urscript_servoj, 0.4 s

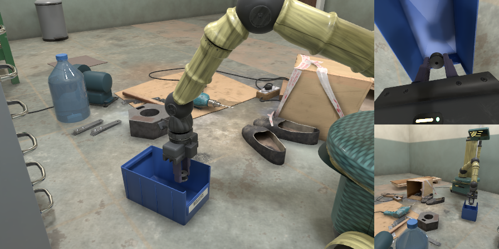R joints -50 61 -13 90 22 32 3, 460 367 118, -1 0 -100, 37 -93 0, 30. Torso joints 21. Camera -181 772 675, 74 -49 -46, -56 -83 -2
servoj([-0.8798, 1.0643, -0.2224, 1.5643, 0.3852, 0.5671, 0.0581])
rq_move(185)
set_torso([0.021])

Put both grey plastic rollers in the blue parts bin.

servoj([-0.8514, 1.2316, -0.1791, 1.4813, 0.3984, 0.4730, 0.0504])
rq_move(255)
